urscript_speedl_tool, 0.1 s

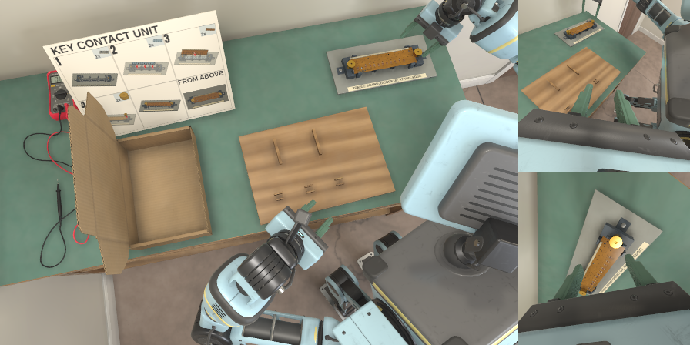R 471 959 635, -23 97 1, 76 19 -62, 75. L 134 782 105, 57 61 55, 69 0 -72, 40. Base. Camera 1049, 1 97 24, 100 -1 0

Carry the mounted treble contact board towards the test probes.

speedl(in_tool([-0.014, -0.030, -0.016, 0.14, -0.15, -1.16]), a=5) # right
rq_move(81) # right
speedl(in_tool([0.000, 0.000, 0.000, 0.00, 0.00, 0.00]), a=5) # left
rq_move(163) # left
set_base([0.000, 0.000, 0.00])
